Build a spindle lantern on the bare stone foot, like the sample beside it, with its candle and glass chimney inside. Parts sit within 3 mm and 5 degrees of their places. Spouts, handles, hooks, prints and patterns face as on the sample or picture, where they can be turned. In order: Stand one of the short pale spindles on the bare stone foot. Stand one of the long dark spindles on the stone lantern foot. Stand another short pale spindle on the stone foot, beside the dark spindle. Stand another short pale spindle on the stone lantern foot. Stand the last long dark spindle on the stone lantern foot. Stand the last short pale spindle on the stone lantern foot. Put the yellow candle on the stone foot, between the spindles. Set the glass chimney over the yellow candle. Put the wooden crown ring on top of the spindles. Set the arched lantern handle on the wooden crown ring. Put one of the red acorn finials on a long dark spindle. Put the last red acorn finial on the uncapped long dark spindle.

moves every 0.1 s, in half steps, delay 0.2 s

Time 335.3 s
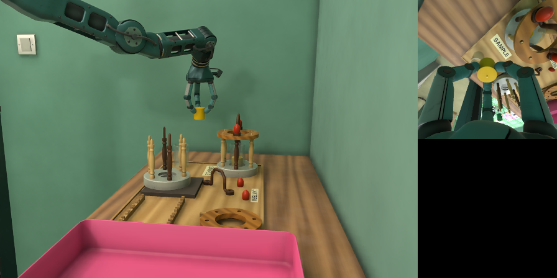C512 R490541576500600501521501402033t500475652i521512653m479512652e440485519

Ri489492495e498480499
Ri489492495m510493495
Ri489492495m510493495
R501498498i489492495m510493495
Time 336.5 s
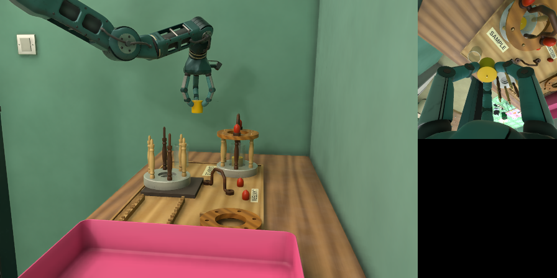C512 R486536566500600501511501401032t500475652i521512652m479512652e435496512

R463508405499516502500i485489492m514491493
R461512405499516502500i485489492m514491493
R462516407498516501500i485489492m514490493
R462520407498518501500i485489493m514490493
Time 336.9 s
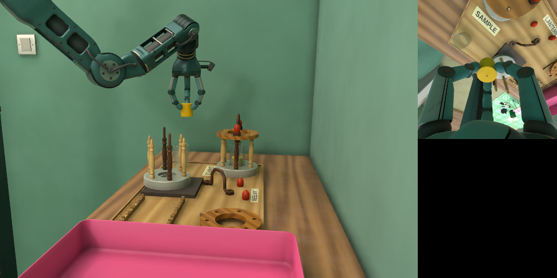C512 R478538545500600501499501400032t500475652i521512652m479512652e427512500

R462524409498518501500i485489493m514490493
R462528416498518499500i485489493m514490493
R471532437500516500500i485489492m514490493
R482536460499514502500t500510496i489491494m510493495
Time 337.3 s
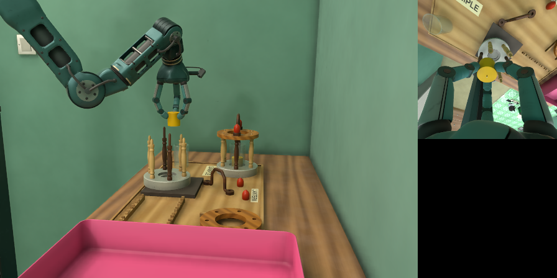C512 R469543526501600500485500401032t500475652i521512652m479512652e416523488

R491548481498508501500t500509497i490491495m509493496
R497564495i490491495m509493496
R500574500i490491495m509493495
R500576500t500510496i490491495m510492495
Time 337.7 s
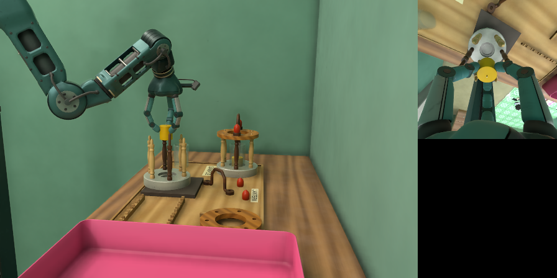C512 R466554520500600500479500402033t500475652i521512652m479512652e408527484

R500570500t500511496i488490494m512491494
R500564500t500513495i486489493m513490493
R500552500i486488492m514490493
R500538500i486488492m514490493
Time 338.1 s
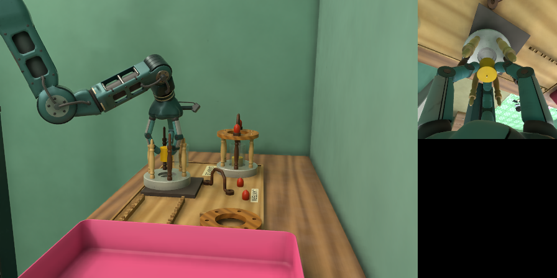C512 R466570520500600499479499402032t500475652i521512652m479512652e403529482

R500522500t500512495i487489493m512491494
Rt500509496i491491495m509493496
Ri491491495m509493496
Ri491491495m509493495
